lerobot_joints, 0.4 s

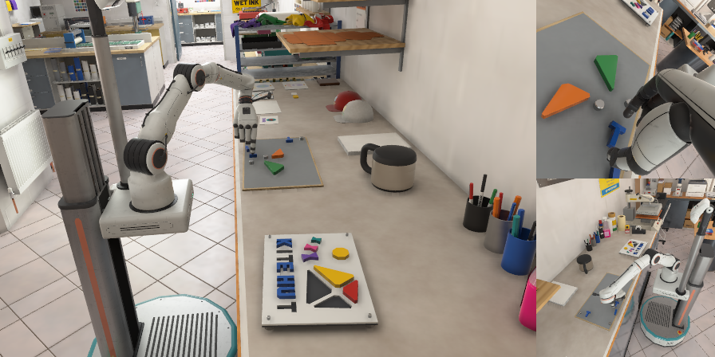R joints -58 48 64 -63 127 107, 443 442 54, 0 -2 -100, -5 -100 1, 39, tips 21 25 177, 21 108 178, 9 62 105, -14 57 94, -30 55 84. Torso joints 530. Base. Camera 379 -1397 764, 6 90 -43, 100 -9 -4
{"j1.pos": -57.6, "j2.pos": 47.6, "j3.pos": 64.1, "j4.pos": -63.2, "j5.pos": 126.9, "j6.pos": 107.2, "grip.pos": 29, "thumb_x.pos": 21.4, "thumb_y.pos": 24.8, "thumb_z.pos": 177.0, "index_x.pos": 21.3, "index_y.pos": 108.4, "index_z.pos": 178.3, "middle_x.pos": 9.1, "middle_y.pos": 62.1, "middle_z.pos": 105.4, "ring_x.pos": -14.2, "ring_y.pos": 57.2, "ring_z.pos": 93.8, "little_x.pos": -30.2, "little_y.pos": 55.2, "little_z.pos": 84.3, "t1.pos": 530.0, "forward.pos": 0.0, "left.pos": 0.0, "turn_left.pos": 0.0}

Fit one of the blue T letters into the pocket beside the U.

{"j1.pos": -57.6, "j2.pos": 47.5, "j3.pos": 64.2, "j4.pos": -62.3, "j5.pos": 125.8, "j6.pos": 107.7, "grip.pos": 29, "thumb_x.pos": 21.5, "thumb_y.pos": 24.6, "thumb_z.pos": 177.0, "index_x.pos": 21.3, "index_y.pos": 108.2, "index_z.pos": 178.3, "middle_x.pos": 9.1, "middle_y.pos": 61.7, "middle_z.pos": 104.8, "ring_x.pos": -14.3, "ring_y.pos": 57.3, "ring_z.pos": 94.0, "little_x.pos": -30.1, "little_y.pos": 55.6, "little_z.pos": 84.3, "t1.pos": 530.1, "forward.pos": 0.0, "left.pos": 0.0, "turn_left.pos": 0.0}
